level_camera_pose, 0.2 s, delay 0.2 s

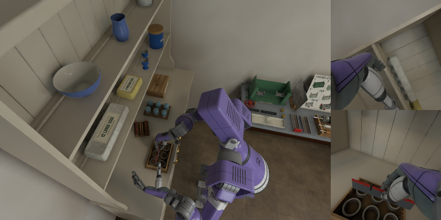R -39 1100 505, -15 95 -29, -96 -7 25, 0, tips 15 40 124, 24 54 125, 7 53 125, -10 42 56. L -84 803 267, -32 -11 94, 94 -12 31, 96, tips 15 12 123, 21 -106 124, 4 -106 125, -13 -107 122. Base. Camera 1197, 0 80 60, 100 0 0
R490775376485595471404493525000t500500500i500500500m500500500r500500500 L479701317468489594594488531096t500500500i500500500m500500500r500500500 B500500500

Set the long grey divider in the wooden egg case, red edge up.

R491776375486595471403494525000t501517494i498492497m498492495r500499500
